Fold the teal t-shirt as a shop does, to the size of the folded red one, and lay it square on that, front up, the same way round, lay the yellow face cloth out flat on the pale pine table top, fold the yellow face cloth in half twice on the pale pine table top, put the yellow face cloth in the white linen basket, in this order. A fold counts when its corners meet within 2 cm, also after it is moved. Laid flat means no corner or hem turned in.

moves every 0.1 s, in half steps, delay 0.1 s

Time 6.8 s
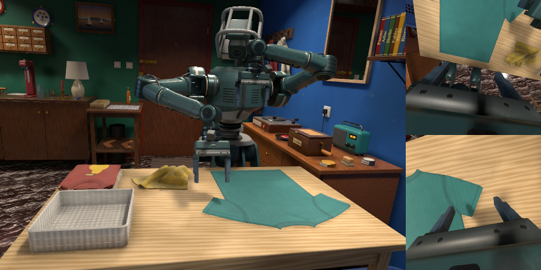C514 R513591447506594467402500482081e448522505 L547535508500600499402500482094e620494522

R500512496500500500460 L463554516500500500488
R500514496500500500464 L460562518
R502514495 L458566519500500500487
R502514495 L460570518
R500516496 L461570517501500502487
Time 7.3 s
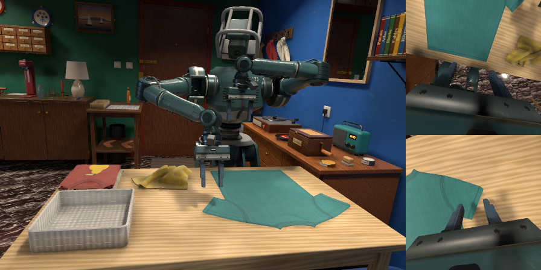C514 R513594445506594467402500482036e449524504 L536553512500600499402500482072e611501518

R500516496 L463572516
R502514495 L468572516500500500486
R502514495 L471574514500500500500
R500516496 L473574513500500500487
R500516496 L475574512
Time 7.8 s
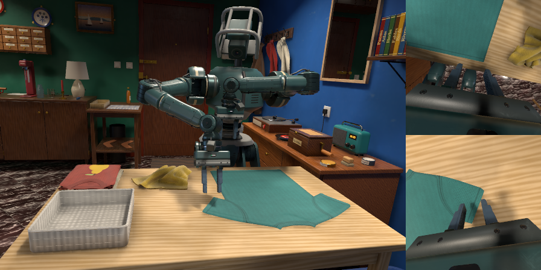C514 R513598444506594467402500482036e450525504 L528571515500600500402500482045e604509515

R502514495 L476574511501500502495
R502514495497500499500 L480576509
R503516496 L484576509
R501514497500500500500 L486572508
R501512497 L488566507
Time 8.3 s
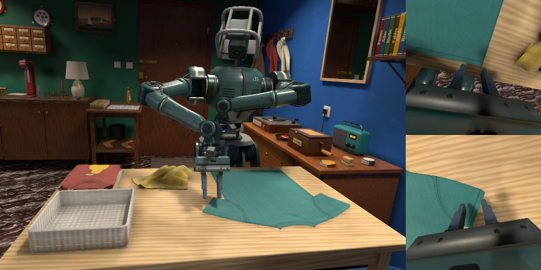C514 R513603443506594466402500482036e451527503 L523592518500600500402500482035e597521514

R500510496 L493554504
R500508496 L495544503
R501504497 L497530502
R500502500 L498516501
R500502500 L500506500
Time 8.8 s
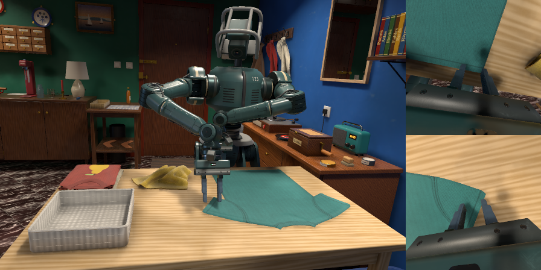C514 R514605442506594466402500482036e452529503 L521604519500600500402500482035e593528515

hold
L500500500
hold
L501502502
R501506497 L503508501
R503514496 L503514498
R503514496 L503512498500502500500
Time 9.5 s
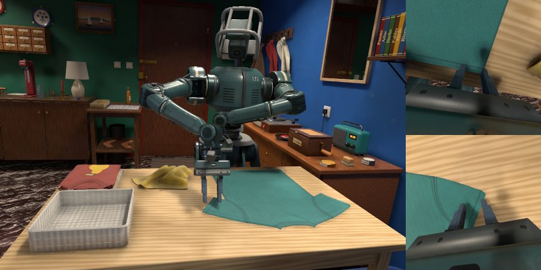C514 R514605442506594466402500482036e453529503 L521606519500600500402500482035e593529515

R501508497 L502508499
R502504499 L500506500
R502506499 L498506501
R501506497 L498504501
R501506497 L500504500
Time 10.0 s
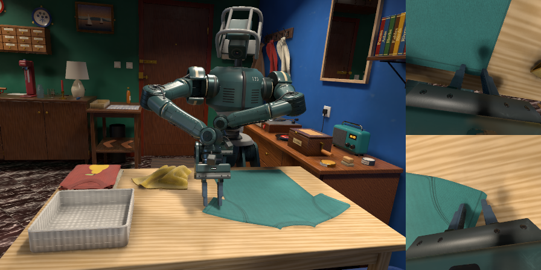C514 R514608441506594466402500482036e454531502 L522608519500600500402500483036e593531515

R501504497 L500506500
R499506498 L500506500
R499506498 L500506500
R499506498
R501506497
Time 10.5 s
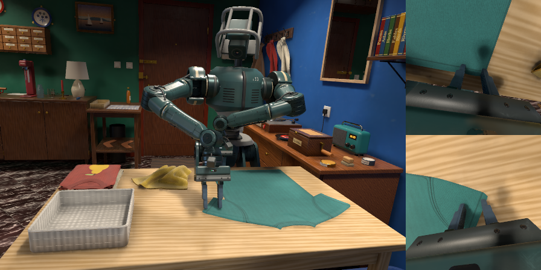C514 R514609441506594466402500482036e455531502 L522609519500600500402500483036e593531515

R501506497
R499508498
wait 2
R500508500500500500494 L500506500500500500494
R502506499 L503506501
R504508500502500499494 L505506502500500500490
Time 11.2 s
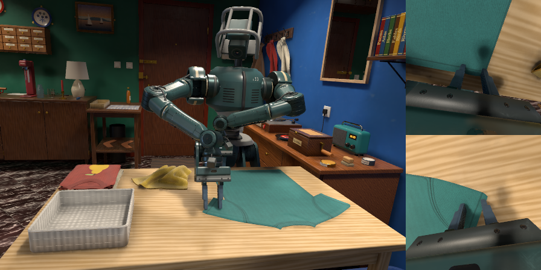C514 R514610440506594466402500482031e455531502 L522609519500600500402500482033e593531515

R505508502 L507506501
R505508502500500500495 L507506501500500500496
R508508502 L507504501
R506508503502500499494 L507506501500500500494
R505508502 L509506500
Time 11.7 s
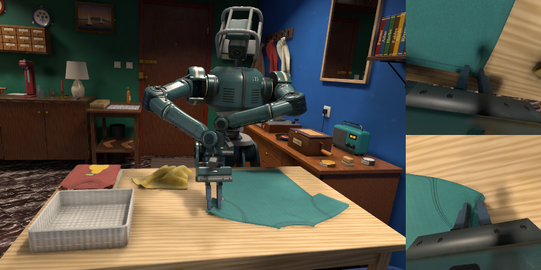C514 R516610440506594465402500482020e456532502 L523609519500600500402500483020e594531515

R505508502503500501495 L507506501502498499495
R505508502 L507506501
R505508502500500500497 L507506501499500498497
R505508502 L510506501
R505508502
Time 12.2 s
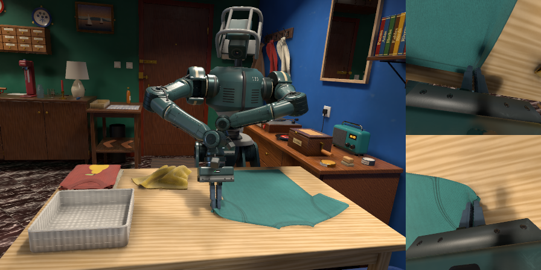C514 R517610441506594466402500482004e457532501 L524609519500600500402500482006e595530515

R506508503 L509506500502500499500
hold
R504510503
L504506500
R501508502
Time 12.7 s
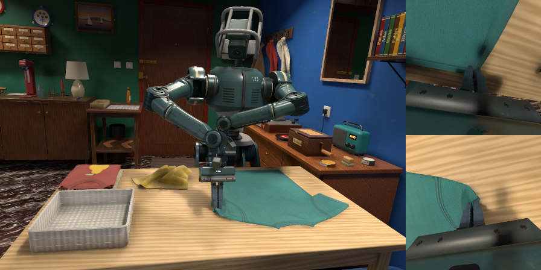C514 R518610441506594466402500482004e457532501 L525609519500600500402500482006e596530515

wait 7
R501506502 L503504501
R501502502 L503502501500500500500
R501496502501500502500 L502502499499500503500
R503484501499500503500 L503498498498500505500
R505470502497500504500 L504492500498500508500
R511458503497500506500 L503488501498500513500
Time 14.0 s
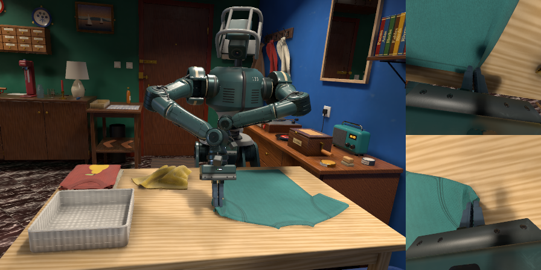C514 R519606441504594465402498482004e458530501 L526608519496600499402496482006e599530515

R518452504497500506500 L504484500497500515500
R530448504497500506500 L507482501498500517500
R538448506496498509500 L508484502498500517500
R543452508496500509500 L510486501496500518500
R551458508496500509500 L513486502496500518500
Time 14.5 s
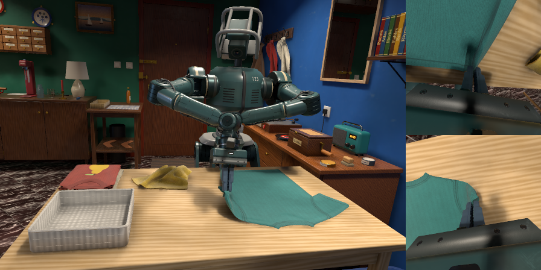C514 R527592443498592462402490482004e464523498 L528603520480598496404480483005e610529515

R556466510498500508500 L515486503498498517500
R560472510498500508500 L515490503498498517500
R566480511496500509500 L515492503496500518500
R569486512495498507500 L516494505496500518500
R569494512495498507500 L516496505496500518500
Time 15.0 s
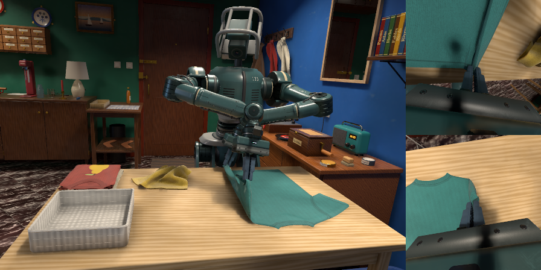C514 R544585446491590458403482482004e480520495 L532600520464593493409463483005e624531519

R566502511496500509500 L515496503496500518500
R564510512496500509500 L515498503499500519500
R563516511495498507500 L515502503499500519500
R559524511495498507500 L515504503496500518500
R553532509495500507500 L513504502496500518500
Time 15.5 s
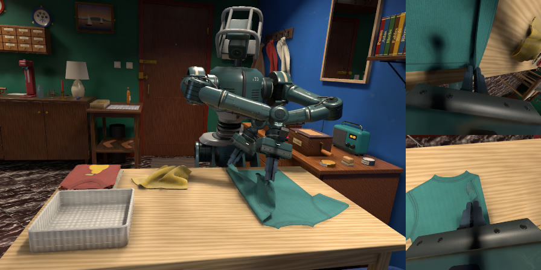C514 R562589449484588454405473482004e500522495 L536600521448585490416447485005e637535525

R546538509496500509500 L510506501496500518500
R541540507496500509500 L510508501496500518500
R531542506497498506500 L508508502498500517500
R521542504497498506500 L505508502497500515500
R513538502497500506500 L503508501498500513500
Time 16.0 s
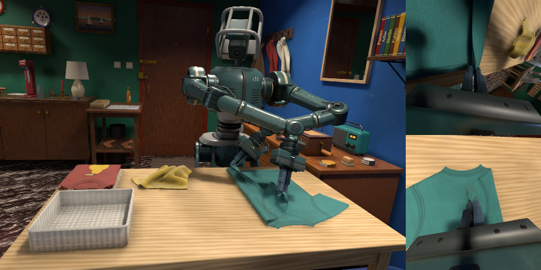C514 R571600451477584451408465483004e516530500 L539602522435575488426434487005e647541533

R508530502497500504500 L503506501499500510500
R503520501497500502500 L500504500499500507500
R500512500498500501500
R500506500 L500502500499500503500
hold
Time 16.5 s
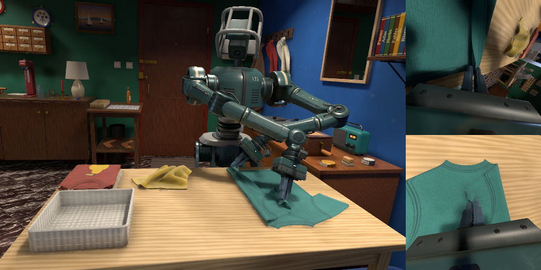C514 R572605451475583450409463483004e519533502 L539603522431571487430430487005e648543536

R500500500
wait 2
R497500499500500500511 L500496500500500500509
R495500498500500500520 L497494499500500500518e496490493
R493500499 L497494499
R493500499 L497496499
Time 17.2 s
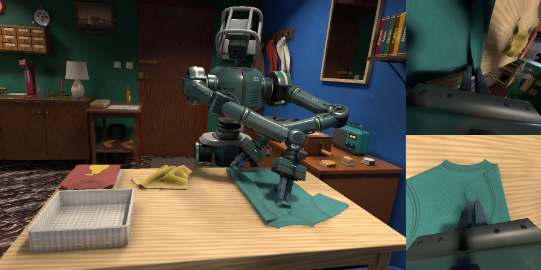C514 R572605451476583450409463483019e518533502 L539603522431571487430429488018e648542535

hold
hold
R504500500 L503500501
R510500501501500497500 L508500502
R521502504500500496500 L518500504
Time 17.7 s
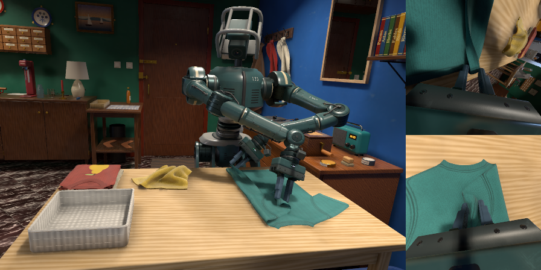C514 R571605451476583450409463483024e518533502 L539602522431571487430429488023e649542535

R528502505499500494500 L525500504
R538500506499498489500 L532500505
R543500508499498487500 L536500507
R541502507499498487500 L539500508
R539502508499498487500 L539500508501500497503
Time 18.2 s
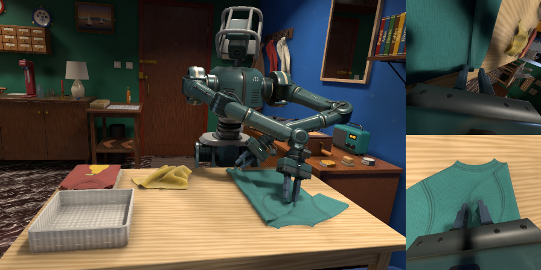C514 R581605452484585449406472483024e523534504 L547602523431571487430429488023e656538541

R531498506501500486500 L535498506501500493500
R526496506503500485504 L534496504503500489500
R520488507504500486500 L532490505504500486500
R519480510505500488504 L532484505503500485505
R517470514506500490500 L531480503501500486500
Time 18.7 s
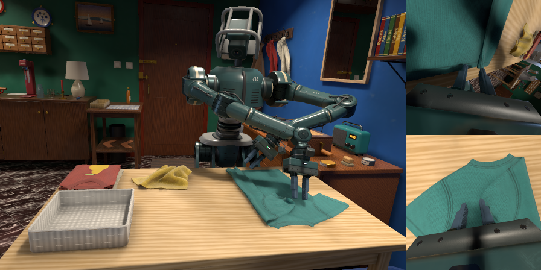C514 R588603454495587451403484482031e522533504 L557600525437577488425436486030e660530544

R514464517508500489500 L530476501501500486500e505454502
R510456517507500487500 L528472501503500485500e504452500
R508454518507500487504 L525468500504500486504
R504458516504500491500 L522472499503500489500
R502466515503500494500 L518478499501500490500
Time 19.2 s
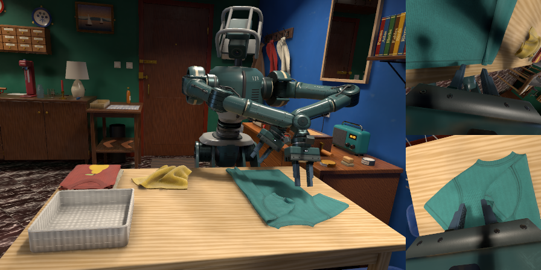C514 R592592459505590457402496481035e517527500 L565593525447584490417446484035e662519545

R500476509504500495500 L511484499501500493500
R500484504 L504490500
R499494503 L503496501501500497500
hold
hold
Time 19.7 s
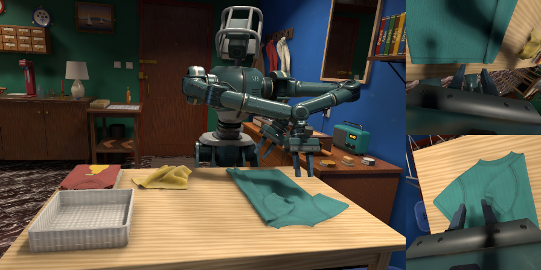C514 R592587461507591459402499481035e515525499 L567589525452587490414451484035e662516546

hold
R497498502 L505500502
R492498507502500499500 L514498501501500497500
R481496511 L527494503500500496500
R472494516504502500500 L540492505499500494500
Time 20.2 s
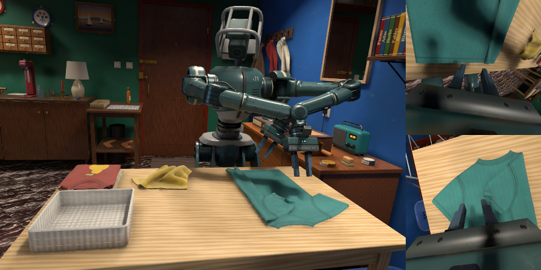C514 R590587462508591459402500481035e514524499 L569589525453588491414452484035e663515547

R465490524507500501500 L554490507500500491500
R459490530508500502500 L566488504499500487500e528480555
R451490536508500502500 L579486502500500484500e529478564
R448490543510500501500 L586486498499500482500
R449490549513500502500 L587486493500498479500
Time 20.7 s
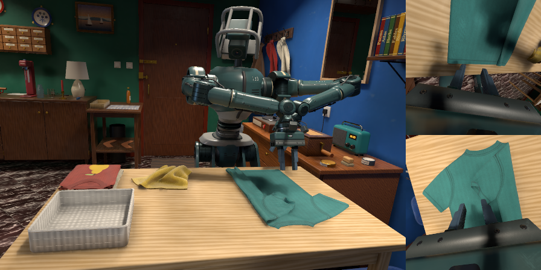C514 R577584471507594466402500482035e499522495 L589585527464593490409463484035e672511565

R452494554514502504500 L589488487499498478500
R459496555513502502500 L579492481499500478500e512510539
R468496557513500502500 L568494478499500478500
R476498559513500502500 L552496471499498478500
R482500563513500502500 L540498464496498480500
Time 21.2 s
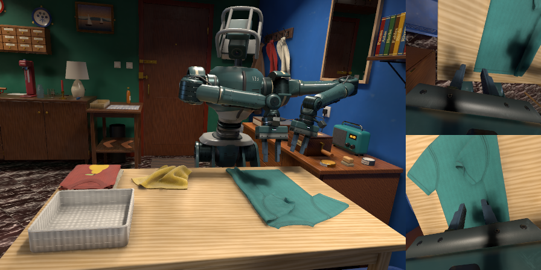C514 R567582487505597477402501482035e490521494 L609583522483598489403482483035e675512574

R491504567513500502500 L533502452493498483500
R501508572511500503500e512514500 L529504438491498489500
R511510577511500503500e526516502 L527508425490500490500
R516512578511500503500e531516503 L527510414487500489500e481490453
R521516575510500501500 L526510408487500489500e479488450
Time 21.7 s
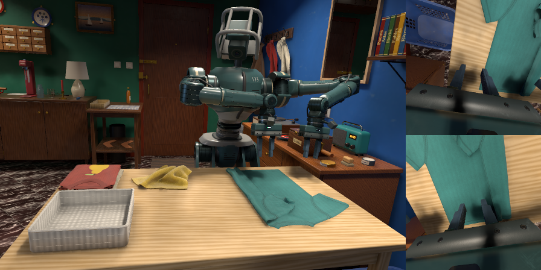C514 R568584507503599487402500482035e494524495 L618584504496598480402492483035e672510564

R525520573510500501500 L525512406488498491500e475492447
R528522567510500501500 L524516407488498491500
R530524559510500501500 L518518410488500491500
R532526549508500502500 L513522420490500494500
R532530542507500501500 L508528427493500495500
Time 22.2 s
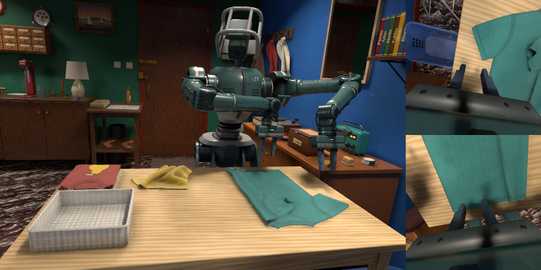C514 R575590524501600496402500483035e506530497 L623588479504596471402499482035e665510550

R535538533504500500500 L502538435494500497500
R534544529503500501500 L496546443
R533542523503500501500 L493548451
R530540517 L491544459496500500500
R525532511502500499500 L490536469
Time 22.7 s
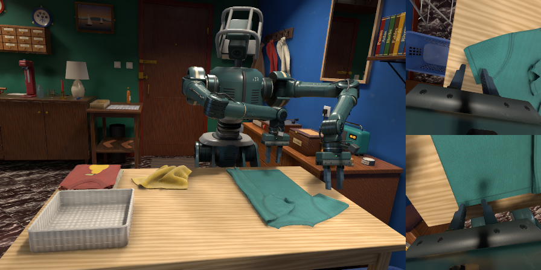C514 R585601532500600499402500483035e516536502 L623600464506594468402500482035e657517539

R518526508 L492530477
R512516505 L496520484
R506510503 L497512490
R503504501
hold
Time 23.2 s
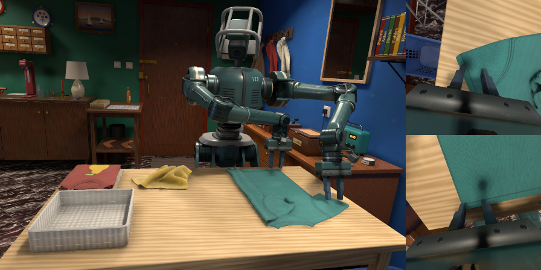C514 R588605533500600500402500483035e519539503 L621605460506594467402500482035e653520536

R500500500
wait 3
R500506500 L503504496
R500514500503498501500 L507512487500498500500
R501516502 L507516484
R500512500 L504512491
R500506500 L503504496
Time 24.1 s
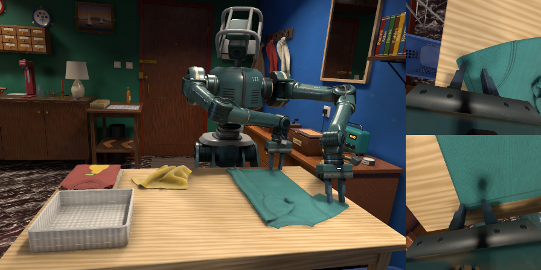C514 R587608533500600501402500482035e519540504 L623607458506594467402500482035e652522535

R500506500
R500506500
R500506500 L500506500
R500506500
R500506500
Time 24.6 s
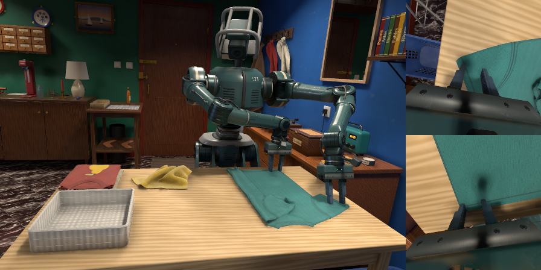C514 R587609533500600501402500482035e519541504 L623607457506594467402500482035e652522534

R500506500
hold
L502506499
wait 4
L500506500
R497504499500500500495 L497506499500500500494
R495506498 L495508498
R492506498500500500490 L495506498500500500490
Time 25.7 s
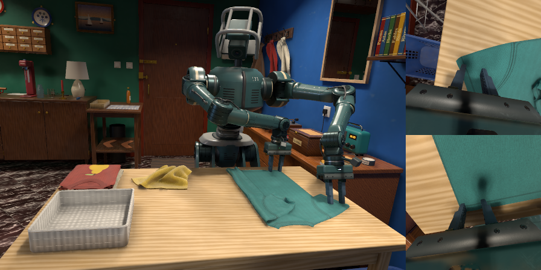C514 R587610533500600501402500482030e519541504 L622607457506594466402500481029e652522534

R492506498 L496506500
R494506497500500500495 L496508500500500500496
R494506497 L493508499
R494506497498500501494 L494506501500500500495
R492506498 L494508501
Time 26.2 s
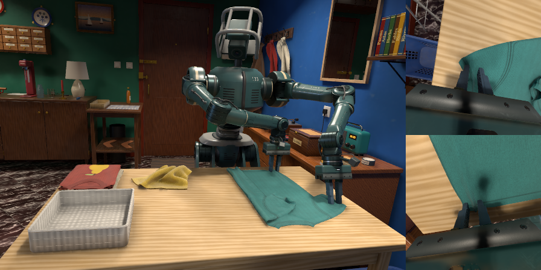C514 R586610533500600500402500481014e517541503 L621607457507594466402500481015e651522533

R492506498501500502496 L496508500501500502495
R492506498 L493508499
R494506497500500500496 L493508499502502499497
R492506498 L494508501
R492506498 L496508500500500500495
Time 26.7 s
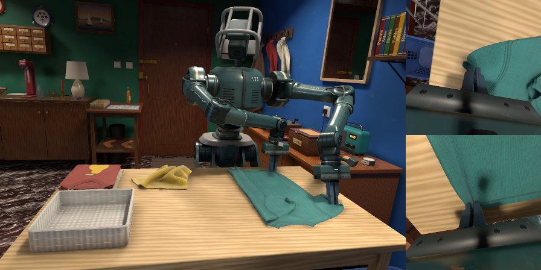C514 R584610533501600501402501481005e516541503 L619607456507594466402500482005e650522533

hold
hold
hold
hold
hold
R496508497
hold
R496506497
hold
hold
hold
hold
hold
hold
hold
hold
hold
hold
hold
hold
hold
R496508497
hold
R496506497
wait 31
L498506501
L498504501
R499504498 L499500503
R498502497499500498500 L499494503
R496498497502500495500 L498484501501500497500
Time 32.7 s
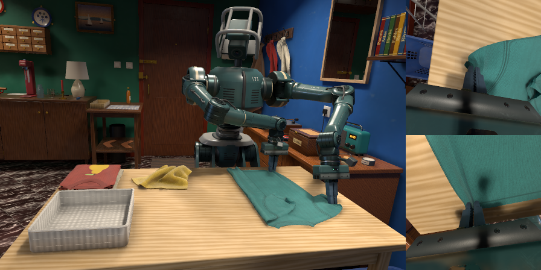C514 R584610533501600501402501481005e516541502 L619607457506594466402500482002e650522533

R496494497502502492500 L496472500500500496500
R497488499502500487500 L489460497499500494500
R495486498501500486500 L486452496500500491500
R493484499502500483500 L476448493500502491500
R490484499504500482500 L468452492500502491500
